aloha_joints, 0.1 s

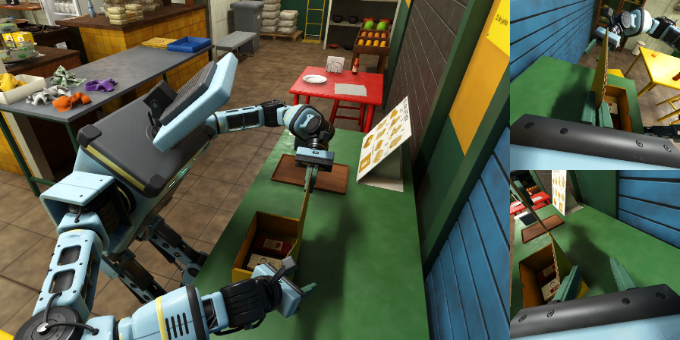R joints 128 62 -94 101 127 -37 -40, 602 -198 185, 41 77 -49, 89 -46 1, 55. L joints 125 43 -79 93 133 -53 -45, 564 60 257, 5 -88 -47, -100 -6 0, 3. Torso joints 317. Base. Camera 643 -661 810, -26 78 -57, 94 33 1
[2.188, 0.748, -1.377, 1.629, 2.315, -0.933, -0.787, 0.02, 2.238, 1.079, -1.638, 1.770, 2.211, -0.642, -0.706, 0.50, 0.317, 0.000, 0.000, 0.000]

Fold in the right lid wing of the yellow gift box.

[2.189, 0.748, -1.379, 1.631, 2.311, -0.928, -0.782, 0.00, 2.149, 1.043, -1.525, 1.706, 2.374, -0.835, -0.957, 0.50, 0.317, 0.000, 0.000, 0.000]
